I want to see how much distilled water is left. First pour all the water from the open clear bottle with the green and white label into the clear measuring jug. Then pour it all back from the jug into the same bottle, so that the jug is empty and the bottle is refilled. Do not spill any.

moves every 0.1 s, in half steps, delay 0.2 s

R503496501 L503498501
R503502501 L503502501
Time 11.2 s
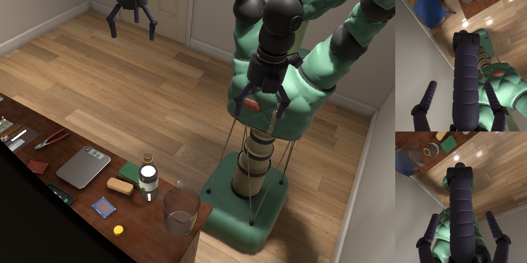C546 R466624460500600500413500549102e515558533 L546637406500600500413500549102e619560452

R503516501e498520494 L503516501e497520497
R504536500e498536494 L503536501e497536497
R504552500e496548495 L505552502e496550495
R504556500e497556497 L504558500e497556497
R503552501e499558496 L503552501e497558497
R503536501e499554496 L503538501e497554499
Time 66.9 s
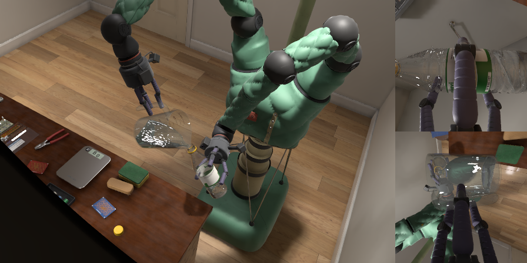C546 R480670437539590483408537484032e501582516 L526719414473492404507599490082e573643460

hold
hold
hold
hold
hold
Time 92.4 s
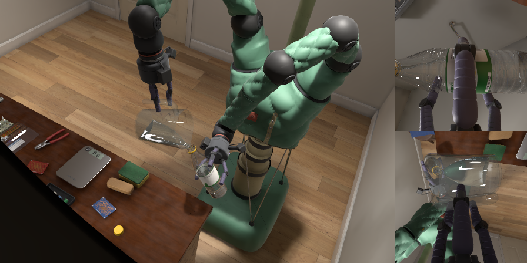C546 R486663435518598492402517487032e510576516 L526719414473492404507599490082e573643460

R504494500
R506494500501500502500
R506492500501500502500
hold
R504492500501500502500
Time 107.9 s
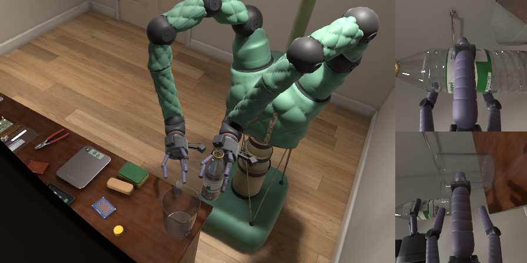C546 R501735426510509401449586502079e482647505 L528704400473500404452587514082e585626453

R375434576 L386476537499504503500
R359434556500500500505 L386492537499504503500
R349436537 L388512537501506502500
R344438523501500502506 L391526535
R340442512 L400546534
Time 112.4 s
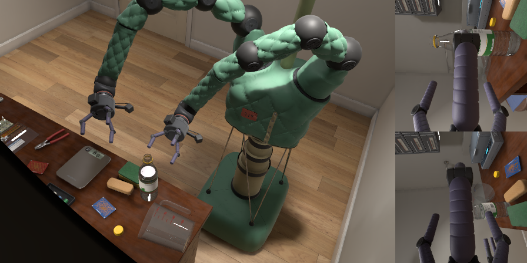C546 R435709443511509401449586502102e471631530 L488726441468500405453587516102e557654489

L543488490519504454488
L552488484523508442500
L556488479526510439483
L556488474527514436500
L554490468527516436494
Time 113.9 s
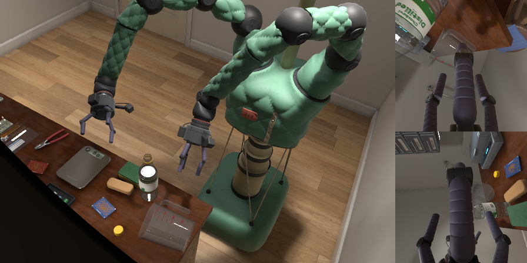C546 R435709443511509401449586502102e470631530 L509725421479576438567557548058e575609459

L498516449534548459500
L493518453533546464495
L487520456533546470500
L482524458532544473495
L479524463526538479500
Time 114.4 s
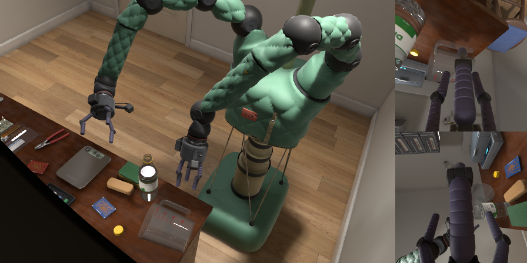C546 R435709443511509401449586502102e470631530 L508728411487591460590528534048e576608448

L479524467518528487500
L482520477510518494500
L490512485506508498500
L495506493
hold
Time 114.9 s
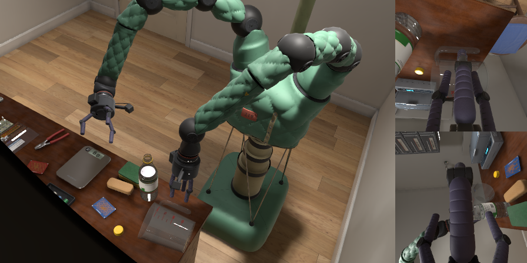C546 R435709443511509401449586502102e470631530 L504734404492597477598513517043e573617440

hold
hold
hold
L502506499503500503500
L502516499507500506500
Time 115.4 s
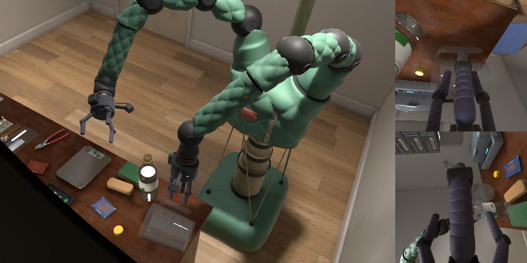C546 R435709443511509401449586502102e470631530 L503734403492597477598512517043e572619440

L501534497512500508500
L500546496512500510500
L498554494509502507500
L497556493
L495550493
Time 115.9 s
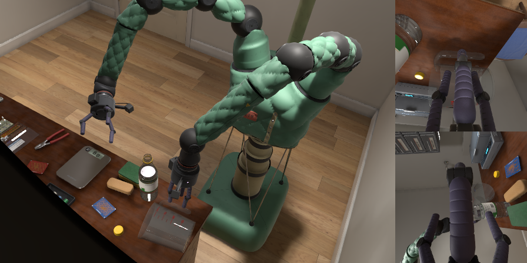C546 R435709443511509401449586502102e470631530 L503742403487598484597516518043e573624436

L497544493
L498536494
L499526496500500500460
L499516498500500500460
L500508500500500500460
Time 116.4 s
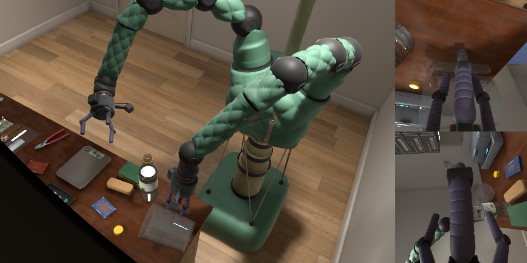C546 R435709443511509401449586502102e470631530 L502751401487598485597516517043e571632435

L503504501500500500460
hold
hold
hold
hold
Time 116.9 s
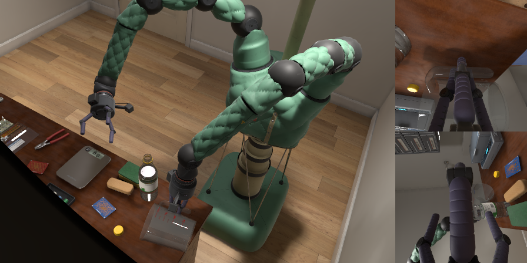C546 R435709443511509401449586502102e470631530 L501752401487598485597516517016e570634435

hold
hold
L503488501
L504480499
L506464498
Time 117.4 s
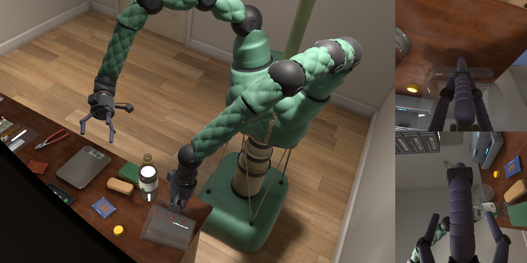C546 R435709443511509401449586502102e470631530 L501752401487598485597516517016e570634435

L506450498499500503500
L508442499498498507500
L508440499498496516500
L507444497498492529500
L509448495498490539500
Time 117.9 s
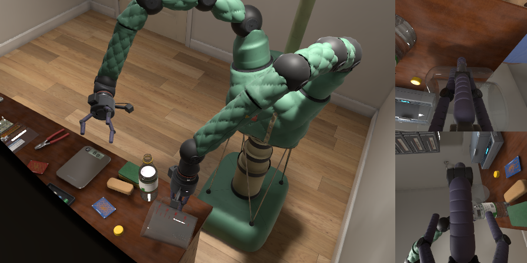C546 R435709443511509401449586502102e470631530 L502744401484597484597519518016e573626435

L509452496500490549500
L509454496501488553500
L509458501502490551500
L508464505504492544500
L509468507504494539500
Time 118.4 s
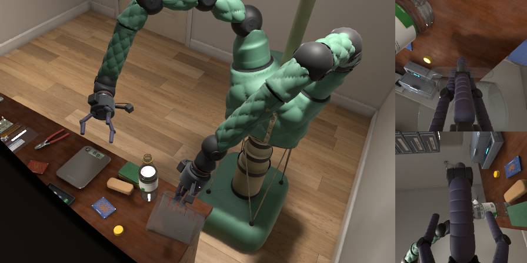C546 R435709443511509401449586502102e470631530 L503735399456588482585547525016e585616432

L511468511505494541500
L513466512505492545500
L515464516506492549500
L515466522507494553500e554528512
L513474527509494557500
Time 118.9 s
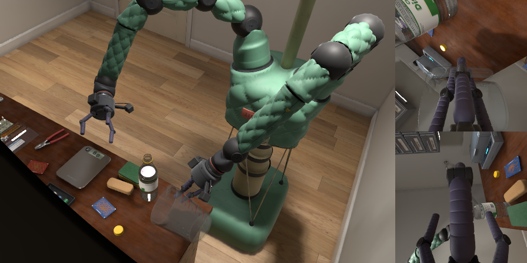C546 R435709443511509401449586502102e470631530 L504730401436575482569566530016e595618435

L510484531509496557500
L504498533511496558500
L499506530511496558500
L494514530513498557500
L491518527513500557500
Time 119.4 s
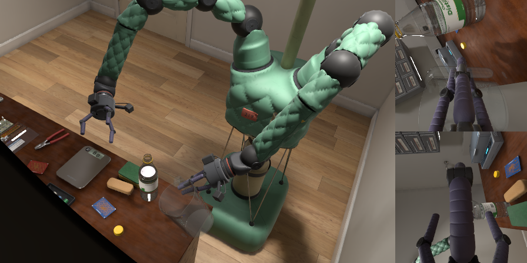C546 R435709443511509401449586502102e470631530 L506727406413547484539584538016e605625437

L490520523513502557500
L488522520513504555500
L488522520512504547500
L489524517509502535500
L491522514507500523500
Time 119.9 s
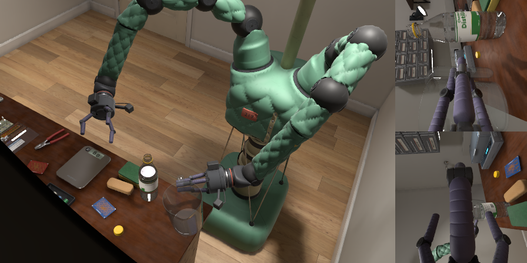C546 R435709443511509401449586502102e470631530 L503732411401510488503588547016e603649432

L493516509502500512500
L495510508
hold
hold
hold
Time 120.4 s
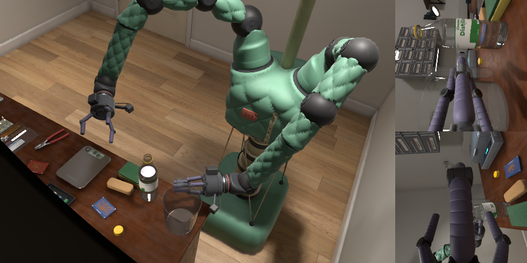C546 R435709443511509401449586502102e470631530 L501735413401500489494587550016e600657433

L503498501
L503500501496500501500
L503506503
L503512503492500501500
L504518505492500501500
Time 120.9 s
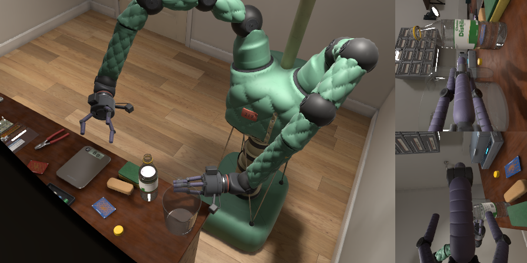C546 R435709443511509401449586502102e470631530 L501736413401500489494587549016e600659433

L504518505492500501500
L504516505
L503508501
L503504501498500501523
L503500501500500500500
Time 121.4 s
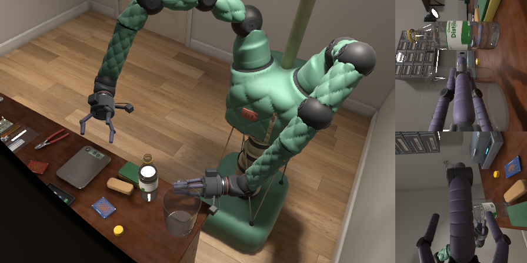C546 R435709443511509401449586502102e470631530 L501740414401499489494589546016e600663433

hold
hold
L503498501
hold
hold
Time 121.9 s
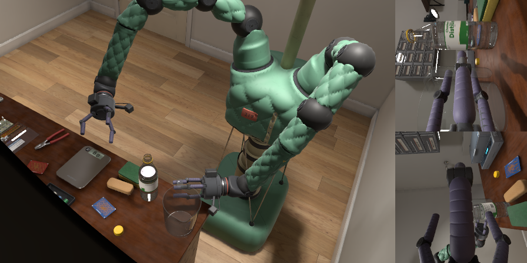C546 R435709443511509401449586502102e470631530 L501740414401499489494589546039e600663433

hold
hold
hold
hold
hold
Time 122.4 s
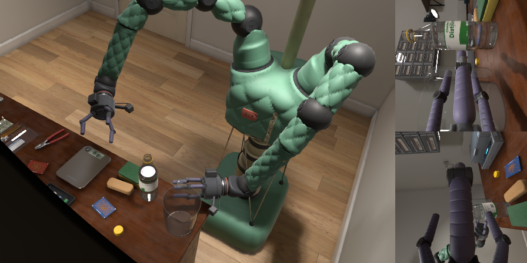C546 R435709443511509401449586502102e470631530 L501740414401499489494589546039e600663433

L509496501
L519496504
L534498504
L548498507
L557496508
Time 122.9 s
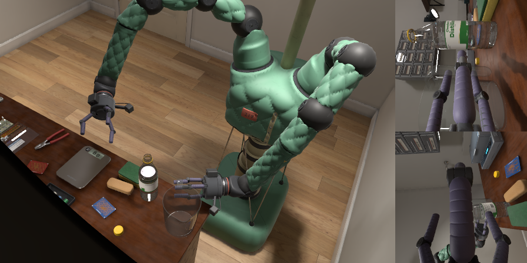C546 R435709443511509401449586502102e470631530 L503740414401499489494589546039e601663433

L566492509500500500522
L577482516
L586470518500500500540
L595458525500500500540
L598452527501500502540
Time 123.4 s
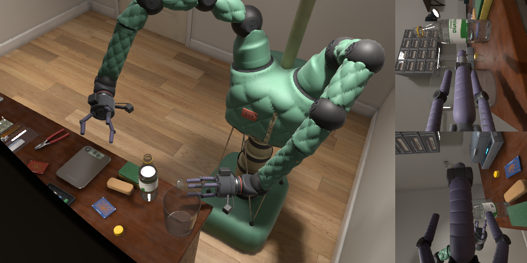C546 R435709443511509401449586502102e470631530 L514739416401499488494589546043e608660431

L587454525499502503535
L567462519
L542476514
L523486508
hold
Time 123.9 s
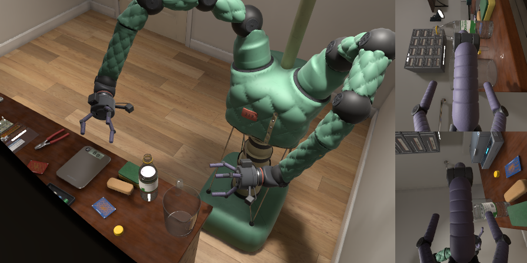C546 R435709443511509401449586502102e470631530 L531732420401499489494589545101e621651430

L504494500500500500500
hold
hold
hold
hold
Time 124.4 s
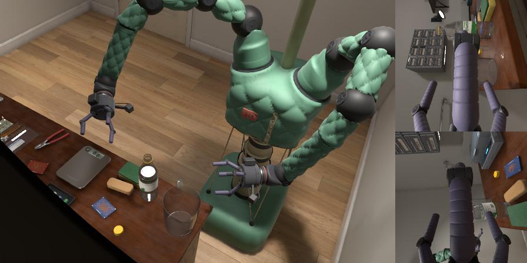C546 R435709443511509401449586502102e470631530 L533731420401499489494589545101e623649430

hold
hold
hold
hold
hold
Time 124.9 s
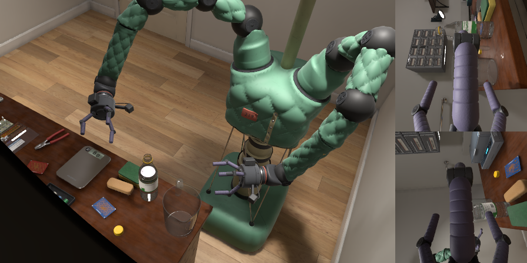C546 R435709443511509401449586502102e470631530 L533731420401499489494589545101e623649430

hold
hold
hold
hold
hold
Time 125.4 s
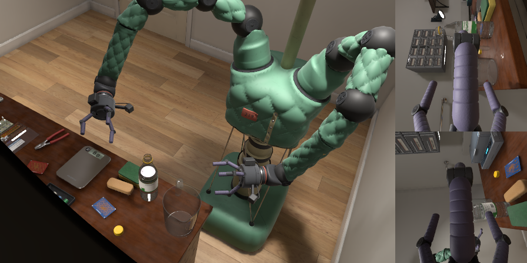C546 R435709443511509401449586502102e470631530 L533731420401499489494589545101e623649430

hold
hold
hold
hold
hold
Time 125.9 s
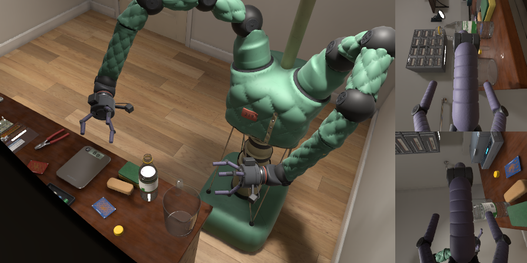C546 R435709443511509401449586502102e470631530 L533731420401499489494589545101e623649430

done
